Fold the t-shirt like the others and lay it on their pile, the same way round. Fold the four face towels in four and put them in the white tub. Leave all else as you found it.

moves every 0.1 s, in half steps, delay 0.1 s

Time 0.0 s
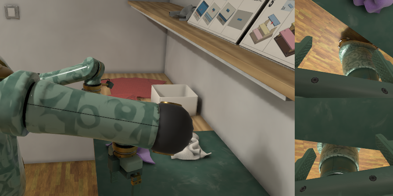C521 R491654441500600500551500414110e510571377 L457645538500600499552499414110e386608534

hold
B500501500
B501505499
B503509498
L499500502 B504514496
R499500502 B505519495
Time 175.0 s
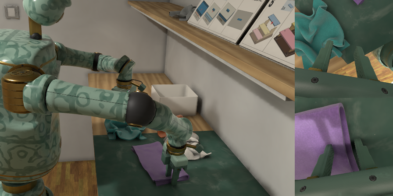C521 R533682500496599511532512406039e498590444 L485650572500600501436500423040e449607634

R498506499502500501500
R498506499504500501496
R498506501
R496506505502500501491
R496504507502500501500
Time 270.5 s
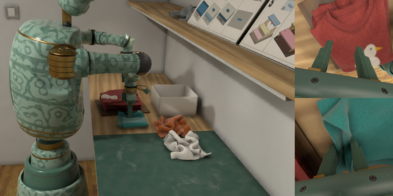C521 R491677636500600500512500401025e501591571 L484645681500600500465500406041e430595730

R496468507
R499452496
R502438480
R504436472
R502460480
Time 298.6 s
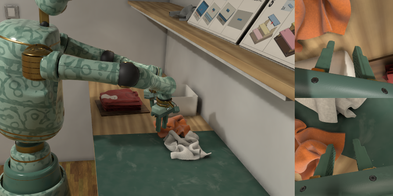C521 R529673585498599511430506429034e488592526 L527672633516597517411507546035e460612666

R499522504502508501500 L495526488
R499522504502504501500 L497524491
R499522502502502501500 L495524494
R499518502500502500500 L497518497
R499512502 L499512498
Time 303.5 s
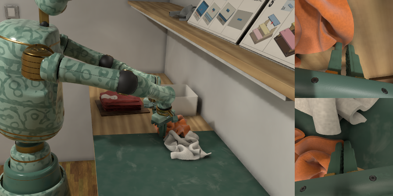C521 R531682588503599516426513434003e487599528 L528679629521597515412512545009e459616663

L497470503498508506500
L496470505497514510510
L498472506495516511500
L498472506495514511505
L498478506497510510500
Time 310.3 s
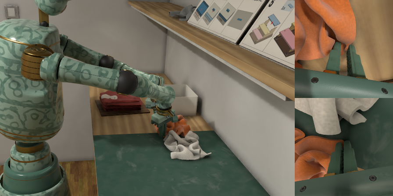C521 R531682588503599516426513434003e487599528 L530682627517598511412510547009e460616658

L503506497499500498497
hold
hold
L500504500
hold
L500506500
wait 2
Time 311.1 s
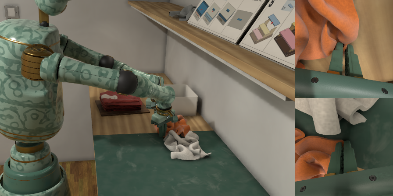C521 R531682588503599516426513434003e487599528 L531682627518598510412512547006e460616658

hold
L498504499
hold
L500506500
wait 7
L498504499
hold
L500506500
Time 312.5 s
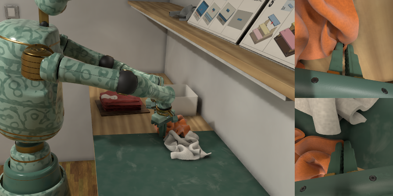C521 R531682588503599516426513434003e487599528 L531682627518598510412512547006e459616659

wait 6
L498504499
hold
hold
L500506500
hold
hold
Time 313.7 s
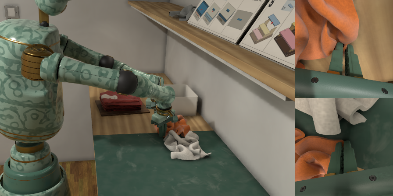C521 R531682588503599516426513434003e487599528 L531682627518598510412511547006e459616658

hold
hold
L500504500
hold
hold
L498506499
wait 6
L500504500
hold
L500506500
hold
hold
hold
hold
L498504499
hold
L500506500
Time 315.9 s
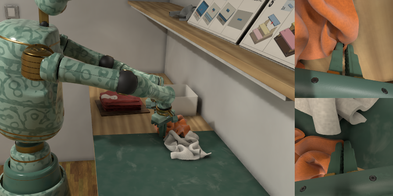C521 R531682588503599516426513434003e487599528 L531682627518598510412512547006e459616659

hold
hold
R498488499 L496494501
R496474499 L491480502
R491458495500502500500 L487462502498496499500
R486448492500506500500 L479450502496494499490
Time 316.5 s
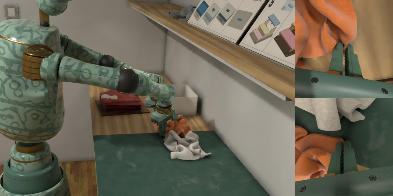C521 R531677588503599516426513434003e487595526 L529678627518598510412512546006e459615662

R481446488502512499500 L469446505492488500500
R475446486502516499500 L465444506489482501500
R470444483502518499500 L458444506489480501500
R467444479502518499500 L455444505487480500500
R465448479503518497500 L453446505487480502500
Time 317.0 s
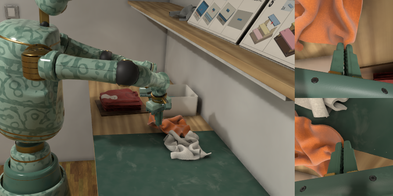C521 R524663584508598518418517445003e487584514 L520663629519598504406517531004e456612676

R464450481502518499500 L453448503487480502500
R464448481502516499500 L454446501489482501500
R465446483502512499500 L454446501492484500500
R463446485504512501500 L452446498492486500500
R463448485504512501500 L454446499492488500500
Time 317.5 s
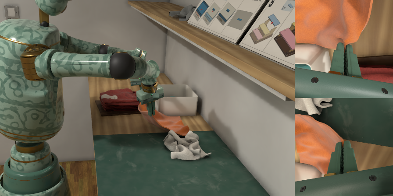C521 R515649579512597519412520457003e483576503 L508649629519598497403519514003e453606687

R461448484504512501500 L452446498492488500500
R460448486502512501500 L452446498492486500500
R458448485502510501500 L453448496492486500500
R458450485504510501500 L451448496492488500500
R457452483504512501500 L450450493492488500500
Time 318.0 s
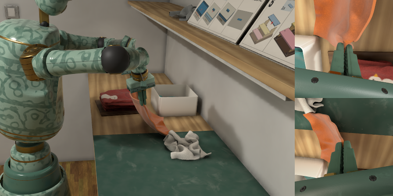C521 R505635575514597521408521467003e478569494 L495636629522597493402522502003e450597695

R455452482504512501500 L450452491492488500500
R455454482504510501500 L450454491492488500500
R453456482502508501500 L449454489494490500500
R452458479502508501500 L449454489494492500500
R452458479501508502500 L448456486493494502500
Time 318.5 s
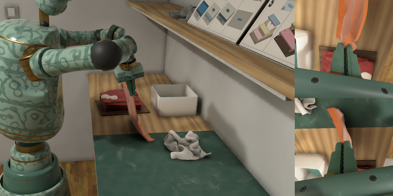C521 R492623570516596523405522476003e472564486 L482624626524596489403523491003e447587699

R450460479501508502500 L446458486493494502500
R449462481502506501500 L446460486493494502500
R449464481502506501500e472482475 L448462484494494500500
R452466479501506502500e473482479 L453466484496494501500
R461474484501504502500 L462472487496496501500
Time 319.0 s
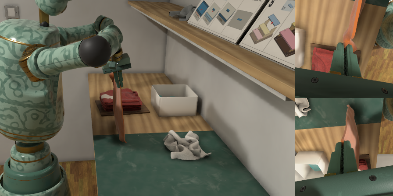C521 R479613564517596523404521482003e465560479 L469614622524596485404522484003e445576701

R472482488502504501500 L472480489496496501500
R485492493 L485490495498498501500
L494496498
hold
hold
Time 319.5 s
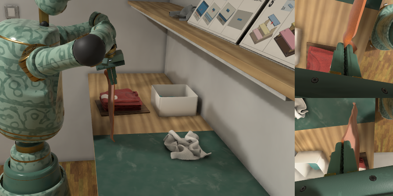C521 R476611562517596524404521484003e462559477 L465611621524596483404521482003e445574701

hold
hold
hold
hold
hold
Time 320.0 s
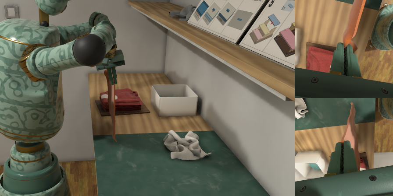C521 R476611562517596524404521484003e463559477 L465611621524596483404521482003e445574701

hold
hold
hold
hold
hold
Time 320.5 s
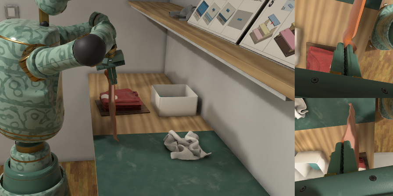C521 R476611562517596524404521484003e463559477 L465611621524596483404521482003e445574701

hold
hold
hold
hold
hold
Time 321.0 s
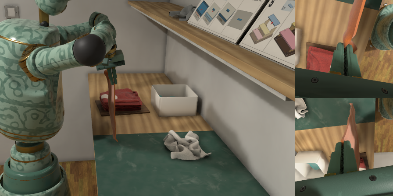C521 R476611562517596524404521484003e463559477 L465611621524596483404521482003e445574701

hold
hold
hold
hold
hold
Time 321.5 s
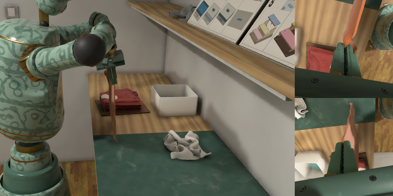C521 R476611562517596524404521484003e463559477 L465611621524596483404521482003e445574701

hold
hold
hold
hold
hold
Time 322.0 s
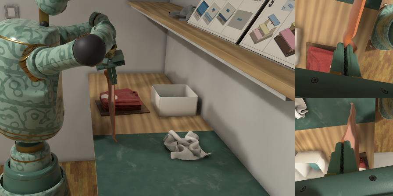C521 R476611562517596524404521484003e463559477 L465611621524596483404521482003e445574701

hold
hold
hold
hold
hold
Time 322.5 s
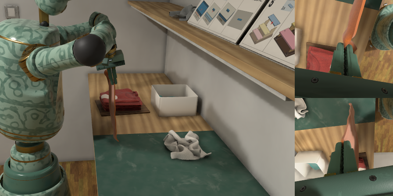C521 R476611562517596524404521484003e463559477 L465611621524596483404521482003e445574701

R506502500499502502500 L508502502499500502500
R516508501498502506500 L515506505499500504500
R527514502498500508500 L527512506498498506500
R535518502500500508500 L534516506500498508500
R539520503500502508500 L539520508500500508500e507530498
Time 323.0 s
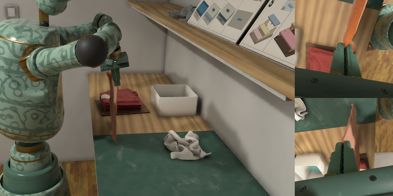C521 R481613563512597523403516484003e465561478 L470614622519597483403516482003e445577701

R543522504500502508500 L541522508498500508500e507534496
R544522507498500506500 L543522509498500506500e507532496
R544522507499500504500 L543522509499502504500
R542522506499500504500 L543522509499502504500
R542524506498498506500 L543522509501500504500
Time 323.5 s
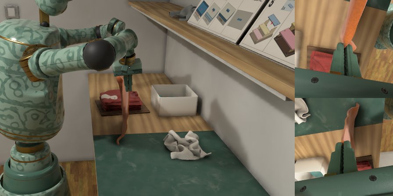C521 R493620565506597522402510484003e470564483 L482620624513597481402510483003e447585699

R544524507499498504500 L543524509501500504500
R542526506499500504500 L541526508499500504500
R540528506 L539528508
R538530505 L539530508
R538532505 L538532507501500498500
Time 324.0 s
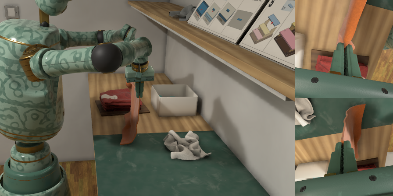C521 R504627567503598521402507483003e475567488 L493627626510598480402506483003e450591696

R538534505e513508519 L538534507
R536536505e513510519 L538534507
R534536506 L536536507
R534538506501500498500 L534538506
R534538506501500496500 L534536506501498496500
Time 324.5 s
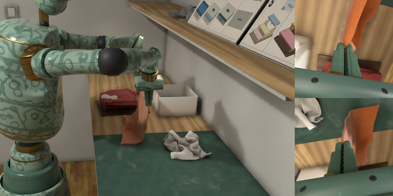C521 R514637568503598521402507483003e478572493 L503637628510598480402507483003e451598692

R530538505502502494500 L531538507502498492500
R528540504502502494500 L529540507502498492500e499536489
R529538502500502494500 L528538504500500492500
R526536504500502494500 L526536504500500494500
R520528504502502494500 L519528506502498494500
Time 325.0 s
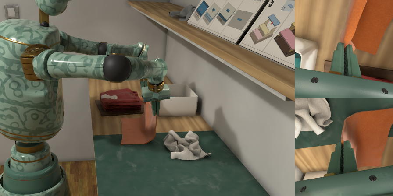C521 R522648570508597522402512484003e481578497 L511648629515597481402512482003e451606689

R512520502 L511520503
R506510500 L506510502
hold
L500498500501500498500
hold
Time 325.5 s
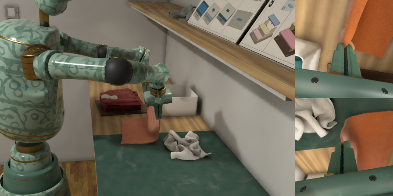C521 R524651570509597523402513484003e482580497 L513651629517597482403514482003e451608688

hold
hold
R490502499499502498500 L493500502501500498500
R482504499499502496500 L487502500501500496500
R471506498500502494500 L479506500502500494500
R467510498500504492500 L475510501504500493500
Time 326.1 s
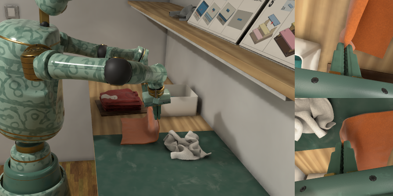C521 R521652570512597523402515485003e481580495 L511652629519597483403516482003e450609690

R463514497498504491500 L473514500504500493500
R459516496498504491500 L473514500505502491500
R459516498498504491500 L472516502505502491500
R461518499498506491500 L472518502505500491500
R461520499498506491500 L472520502507500492500
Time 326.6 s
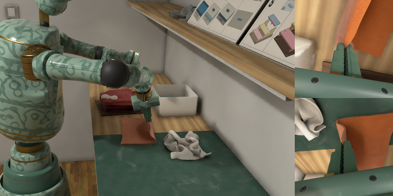C521 R511656569521596521403523488003e479581492 L504656629527595486404524484003e445612694

R463522499498504493500 L473520500506502493500
R463522499496504493500 L473522500508504494500
R462524501496506493500 L475526501508504494500
R462526501496506493500 L475528501508502494500
R465528500498504493500 L477526501508502494500
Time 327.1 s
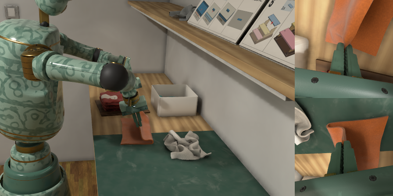C521 R502662569528594518405530492003e479584493 L498662630532594492406531487003e442616696

R467530498498504493500e507512512 L477528501508504494500
R469530499497504495500 L479530500508504494500
R471530500497504495500 L479534502507502496500
R473534500497504495500 L481534501505502497500
R475534501497504497500 L483534501505504497500
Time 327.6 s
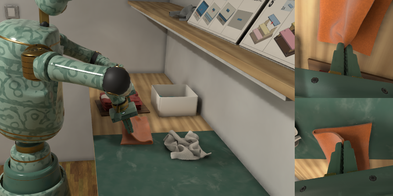C521 R493671569534593515406535495003e481589496 L492671630536593498407536492003e439621696

R479532500499504498500 L485530502505504497500
R484526499 L489526501
R488518498499502498500 L492520500502500499500
R492510500
hold
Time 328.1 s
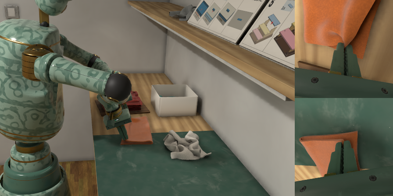C521 R489678569536592512407537497003e482594499 L489678630538593500407538495003e437624695

hold
hold
hold
R500498500500500500511 L500500500500500500510
hold
hold
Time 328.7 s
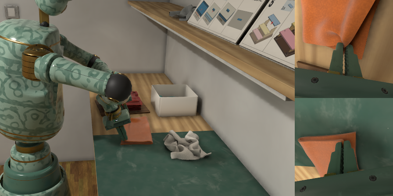C521 R489678569536593512407537497014e482594499 L489678630538593500408538495013e437624695

hold
R498500499500500500509 L498500499500500500509
R496502499 L494502500
R491504495 L491506503
R485504493e504486507 L484504506
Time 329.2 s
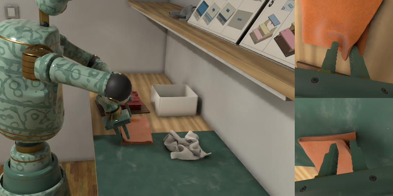C521 R488678569536593512407537497023e482594499 L488678630538593500407538495022e436625696

R480500492e511466518 L480500504
R477498493e515452532 L477498506
R478496491e515448534 L477498506
R484490491e508458523 L482492505
R488486492e502474507 L487486502
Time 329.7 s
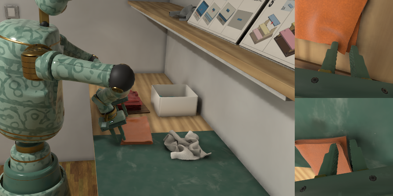C521 R483678567536592513407537497023e485584505 L483678631538593500408538495022e433625698

R493486496497496503500 L491478502499498502500
R497486497494490505500 L493470504501494504500
R499482498490484505500 L489458507500490508500
R497478495487480509503e498470501 L489448509499488510503
R495476494484476510500e498468501 L486446512500486513500
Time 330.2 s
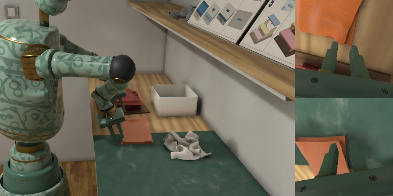C521 R482674566532594510407533487023e484577506 L481670633534594501406534490025e435619700

R495478494484474510500 L485448514500484515500
R497486495487472509500e497476503 L487456517498482514500
R497492495490472505500e496494493 L486466519498480512503
R497494497494470505500e495496488 L486472519498478508500
R499496498497468503504e494504479 L488476519496476505500
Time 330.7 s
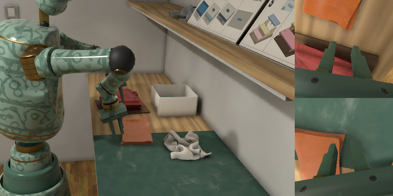C521 R481670565523597506411524460026e483572505 L477659637523597504406523474028e438610703

R501496498498468501500e493508475 L487478521496476505500
R497496497499468502500e491512474 L487478523496474505503
R496496499499468504500e492512472 L486480525496474507500
R498496499499468504500e492512479 L488480526496476505500
R499496498499468502500e490512476 L486482527496476505500
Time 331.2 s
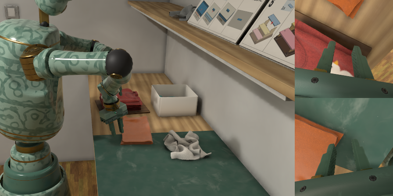C521 R481669564518598510426520435030e481575498 L474653643517598505414518453031e435604707

R497496497499468502503e490512476 L485484529496474505503
R497498497498468501500 L487484529496474505500
R498498499498468501500e496504493 L486484531496476505500
R498498499499468502500e493510488 L486486533496476505500
R497498497499470502500e493512483 L486488533496476505503
